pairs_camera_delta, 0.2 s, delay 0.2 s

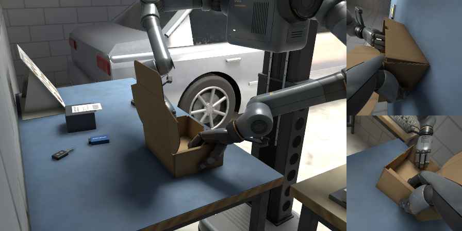R -24 50 1105, 0 91 40, 51 35 -79, 3, tips 17 44 121, 25 65 123, 6 63 124, -14 62 119. L 81 146 909, -53 85 1, 56 35 -75, 8, tips 12 -36 122, 25 -58 123, 6 -61 123, -14 -63 121. Base. Camera 1306, -1 -93 -38

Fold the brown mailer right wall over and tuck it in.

R: position x=-1 y=+5 z=+2 rotation rx=+0.4 ry=+0.1 rz=-0.1 grip=-3 thumb thumb_x=+2 thumb_y=+20 thumb_z=-9 index index_x=+0 index_y=-11 index_z=-3 middle middle_x=+0 middle_y=-14 middle_z=-6 ring ring_x=+0 ring_y=-3 ring_z=-1 | L: position x=+0 y=+18 z=+5 rotation rx=-0.8 ry=-0.3 rz=+1.0 grip=-8 thumb thumb_x=+2 thumb_y=-6 thumb_z=-2 index index_x=+0 index_y=+2 index_z=+0 middle middle_x=+0 middle_y=+1 middle_z=+0 ring ring_x=+0 ring_y=+2 ring_z=+0 | base forward=+0 left=+0 turn_left=+0.0
